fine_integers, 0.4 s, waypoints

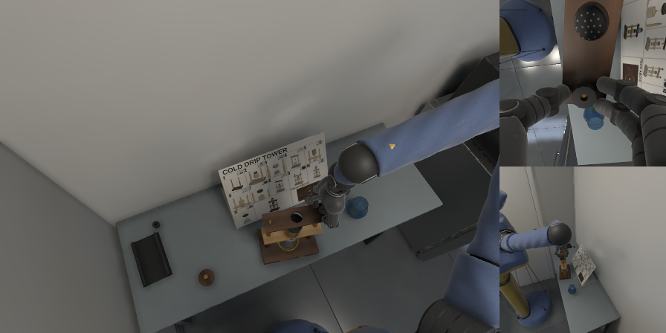R 482 -296 356, 0 0 -100, 93 -36 0, 32, tips 0 -28 176, 15 27 178, -15 27 178. Base. Camera 322 87 1342, 39 -25 -89, -56 -83 -1
48230,-29616,35580,-25927,-17734,0,3205,0,-2765,17648,1517,2695,17769,-1517,2684,17754,0,0,0

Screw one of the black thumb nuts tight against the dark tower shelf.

48172,-29705,35614,-26580,-16704,3,2078,0,-2161,17649,1517,2249,17768,-1517,2167,17755,-4,17,0
